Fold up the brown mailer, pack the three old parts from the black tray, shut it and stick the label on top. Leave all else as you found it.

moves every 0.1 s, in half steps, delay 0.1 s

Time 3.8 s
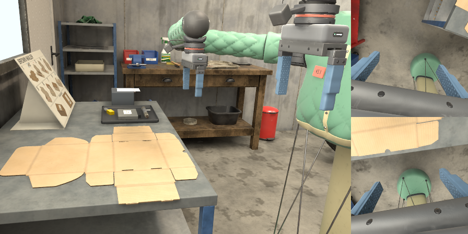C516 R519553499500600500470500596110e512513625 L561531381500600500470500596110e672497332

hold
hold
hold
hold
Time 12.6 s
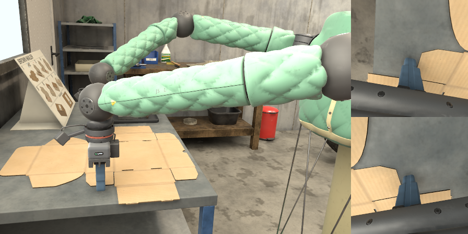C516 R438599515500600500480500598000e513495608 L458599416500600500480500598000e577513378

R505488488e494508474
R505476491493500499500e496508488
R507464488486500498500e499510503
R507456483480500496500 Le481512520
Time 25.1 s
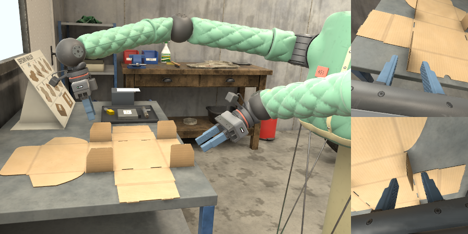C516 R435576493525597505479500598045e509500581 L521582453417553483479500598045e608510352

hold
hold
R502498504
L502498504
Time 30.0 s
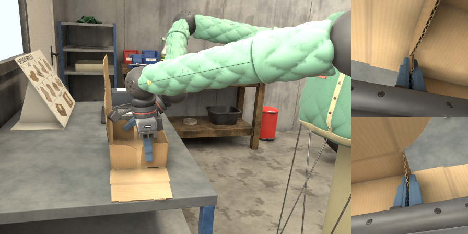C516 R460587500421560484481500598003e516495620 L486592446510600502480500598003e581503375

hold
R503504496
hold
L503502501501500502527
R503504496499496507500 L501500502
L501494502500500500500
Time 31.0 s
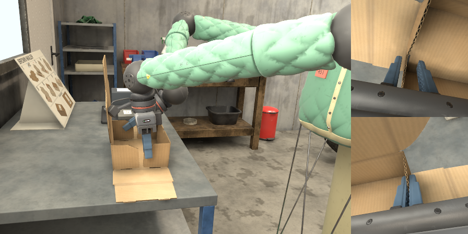C516 R460587500420558483479501598003e516496621 L485586446510600502480500598030e581499376

L499452425499498507500e529492472
L503482403498500510470e539506461
L509502393498500510500e541516457
L512510394499500507500e542520459
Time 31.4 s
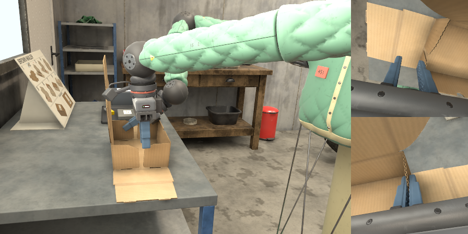C516 R460587500420558483479501598003e516496620 L484576431504600501480500598027e590495368

L515522395498500505500e540526463
L518534406e527528473
Re494510483 L518548420e519534480
L515558441e507540488
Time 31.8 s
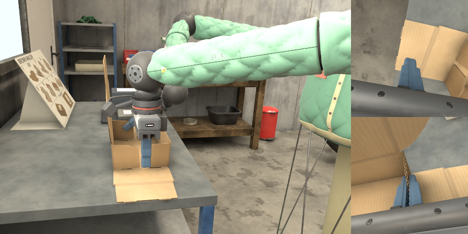C516 R460587500420558482479500598003e516496621 L487581409500600500480500598000e601498358

L509556469e493536499
L503542492
L501522502
hold
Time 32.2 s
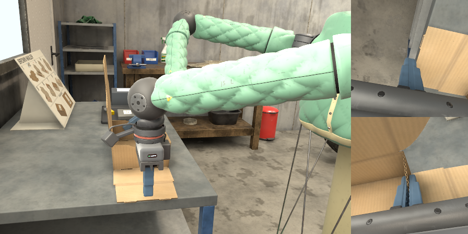C516 R460587499420558482479500598003e516495620 L489593400500600500480500598000e603503356

hold
hold
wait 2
L501496502
L502494504
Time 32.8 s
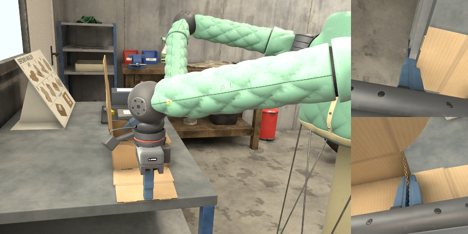C516 R460587499420558482479500598003e516495620 L489594400500600500480500598000e603504356

hold
L503496501
hold
hold
L499512503500502500500
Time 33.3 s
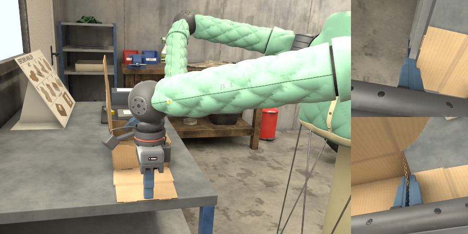C516 R460587499420558482479500598003e516495620 L489594400500600500480500598000e603504355

L499524503500504500500
L499524503
L500514504
L501506511
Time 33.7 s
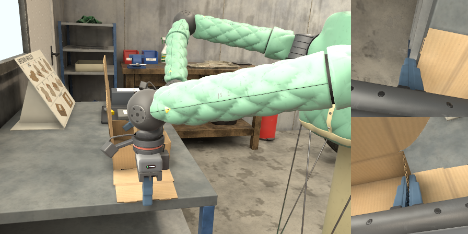C516 R460587499420558482479500598003e516495620 L488598400500600500481500598000e602506356

L499498516
L500490513
L500484509503500501500
L500476509513500503500
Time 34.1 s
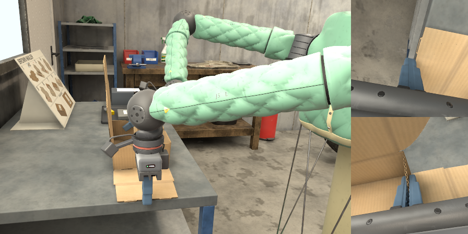C516 R460587499420558482479500598003e516495620 L488598402500600500481500598000e601507356

R503506501 L499470512522500505500e508514494
L501466515530500507500e516520488
L497464521535500507500
L493474530537502506500
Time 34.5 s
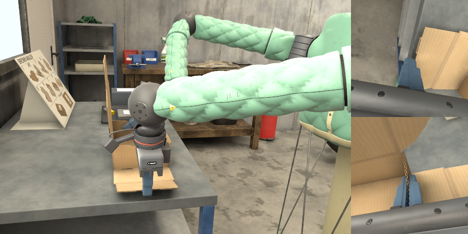C516 R460587499420558483479500598003e516495620 L488592404496598517481482597000e606508353

L486484540538500508500
L485484550538498513500
R503506496498496505506 L487478555533496517500e510536493
R502506499498498505506 L490464552525490523500
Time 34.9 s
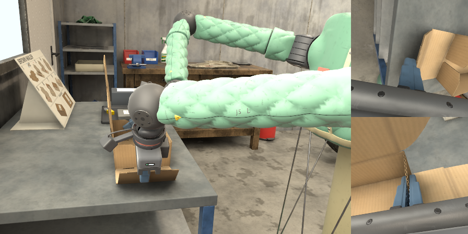C516 R460587500420557484480500598003e516495620 L485588412490590542483456588000e610516350

L490452552515486526520
R503508501499498503500 L494458546503486525500
L491460549496486524540
L489472546492486524540
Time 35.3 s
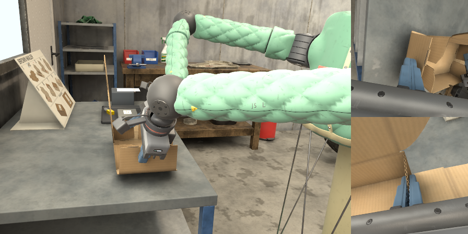C516 R460587500420557483480500598003e516495620 L483579421470583547484447583010e615516347

R501506502 L488478548492486524539e487476509
L491486554493490517500
L488490562493492512500
L486498571492496506500
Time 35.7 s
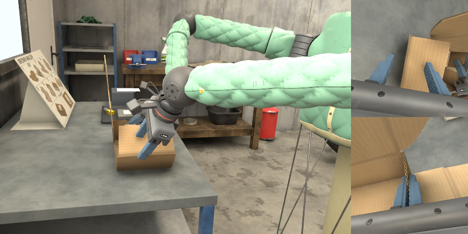C516 R460587500420557483480500598003e516495620 L480575432453579539484449585060e615510347

L487506573491500500500
L488512571487500497500e435488544
L491516558485500496500e439484544
L495520536483500497500e448486539
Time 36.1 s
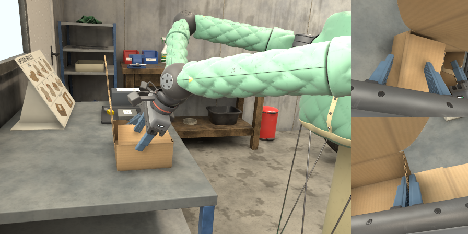C516 R460587500420557483479500598003e516495620 L477577447452582532483456588060e604506354

L500526513480500496500
L502528504475500495500
L503530501472500494496
L502530499472500494500
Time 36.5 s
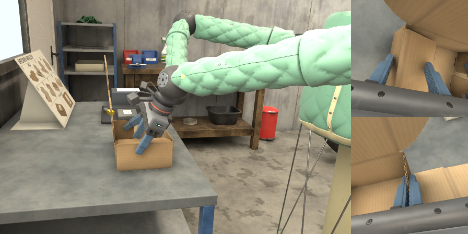C516 R460587500420557483479500598003e516495620 L477583450455587518482471594060e596502361

L502532499473500495488
L504530494475500495500e460494537
L504534496478502495490e462496536
L504530489482500495485
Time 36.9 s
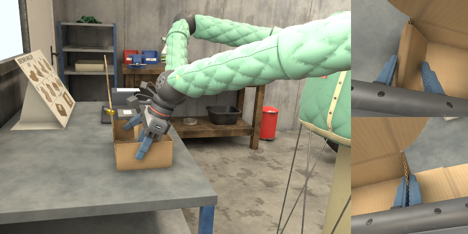C516 R460587500420557483480500598003e516495620 L477589449458591500481492598039e589498368

L505528487487500497477
L507520483
L509518478498502496490
L509518478496500497490
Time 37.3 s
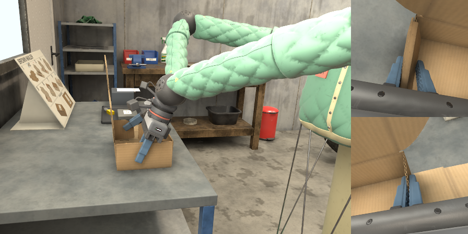C516 R460587500420557483480500598003e516495619 L477592447459591494481498598025e587496370

L506518481495500498490
L505518484495500498490
L505518484494500496490
hold
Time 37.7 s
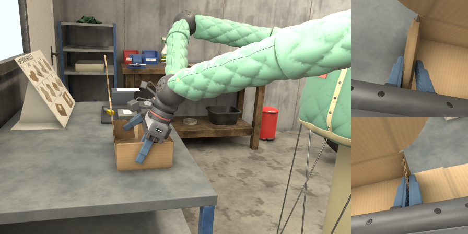C516 R460587500420557482479501598003e516495620 L478592447459591495481497598022e588497369

hold
hold
L505518487494500496490
L505518487
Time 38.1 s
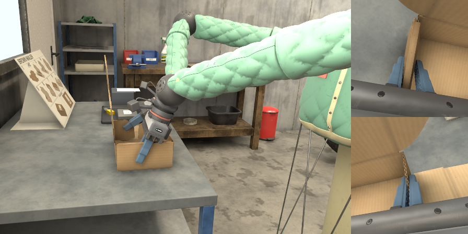C516 R460587500420557482479501598003e516495620 L478592446459591494481497598021e588497369

hold
L505518487
R500506500500500504492
hold
L505520487
hold
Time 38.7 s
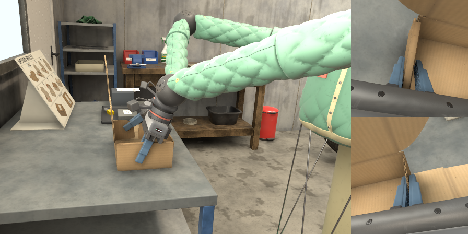C516 R460587500420557482479500598002e516495620 L478592446459591494481498598020e588497369

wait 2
L505524487
L505534487
R500506500499500503528 L505544487
R501502502 L505554487e483528511
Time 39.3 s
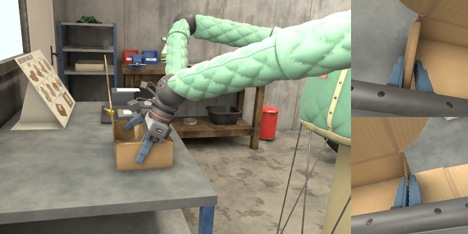C516 R460587500420557482479500598002e516495619 L478592446458591494481498598020e588497369

R509492505500500500500 L505560487e480526514
R529480508 L505554487
R550462511e509486518
R571444516500500500500e514472524
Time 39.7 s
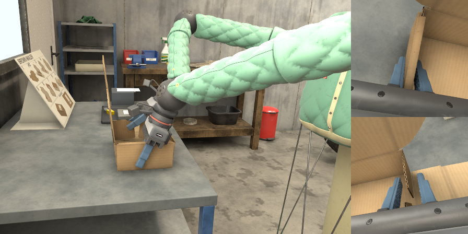C516 R464584501421558482479501598030e517494621 L478595446459591493480499598017e587498370

R566448521501500493500e517470530 L504536489498502496493
R530470525505502479500e516470528
R500488527509502469500e515470522 L502532490
R486496527507500465500e514474515 L502522490497502499500
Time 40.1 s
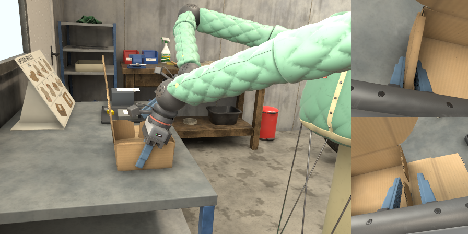C516 R474576506427566484479500598030e521487628 L478595446460591493480499598017e587498370

R486496527507500465500 L502514490
R487494529509502464500
R489494528507502465500
R489494528506500463500e503492501 L503514492
